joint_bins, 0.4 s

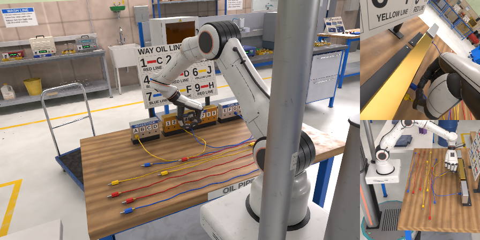R joints -6 36 87 -63 85 91, 660 -68 48, -6 0 -100, -5 -100 0, 0, tips 24 55 155, 26 75 157, 9 64 90, -14 61 80, -31 59 73. Torso joints 530. Base. Camera -311 472 590, 82 -41 -41, -47 -88 -6

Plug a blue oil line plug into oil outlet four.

129 134 119 127 131 124 0 128 129 128 128 127 127 128 128 128 128 128 128 128 128 128 128 128 128 128
